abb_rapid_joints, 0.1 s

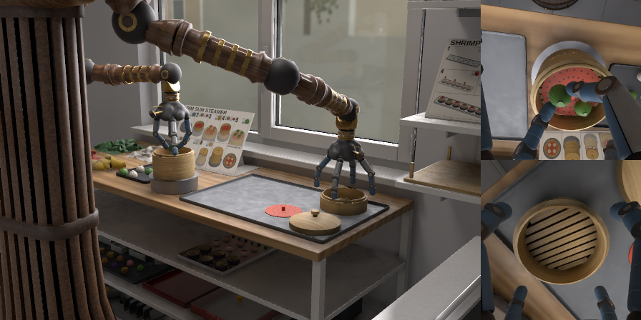R joints 66 71 -101 59 78 -71 -96, 682 -667 83, 0 0 -100, -6 100 0, 185, tips 0 -102 179, 103 0 179, 0 103 179, -103 0 179. L joints 28 64 -98 115 61 -95 39, 523 -9 192, 3 3 -100, -67 74 0, 30, tips 0 24 179, 136 0 166, 0 -25 178, -135 0 167. Torso joints 490. Base. Camera -1128 -1369 670, 82 52 -25, 53 -85 0
T_ROB_R: MoveAbsJ [65.5,70.8,-101.3,59.1,78.4,-70.5,-96.1], vmax, fine, tool0;
T_ROB_R: g_MoveTo 185.5;
T_ROB_R: Set_thumb [0.0,-102.3,178.5];
T_ROB_R: Set_index [102.5,0.4,178.7];
T_ROB_R: Set_middle [-0.3,102.8,178.9];
T_ROB_R: Set_ring [-102.5,0.1,179.2];
T_ROB_L: MoveAbsJ [28.3,64.3,-98.1,114.6,61.3,-95.4,39.4], vmax, fine, tool0;
T_ROB_L: g_MoveTo 29.8;
T_ROB_L: Set_thumb [0.0,24.4,178.5];
T_ROB_L: Set_index [135.8,0.0,165.6];
T_ROB_L: Set_middle [0.1,-24.9,178.2];
T_ROB_L: Set_ring [-135.0,0.0,166.8];
Set_torso [490.1];
Set_base [0.0,0.0,0.0];

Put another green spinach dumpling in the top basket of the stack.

T_ROB_R: g_MoveTo 185.2;
T_ROB_R: Set_index [102.4,0.3,178.8];
T_ROB_R: Set_middle [-0.3,102.7,179.0];
T_ROB_R: Set_ring [-102.4,0.1,179.3];
T_ROB_L: MoveAbsJ [28.6,63.9,-99.0,114.4,60.5,-94.5,38.1], vmax, fine, tool0;
T_ROB_L: g_MoveTo 26.0;
T_ROB_L: Set_thumb [0.0,22.9,178.0];
T_ROB_L: Set_index [135.7,0.0,165.7];
T_ROB_L: Set_middle [0.1,-22.3,176.9];
T_ROB_L: Set_ring [-140.4,0.0,161.8];
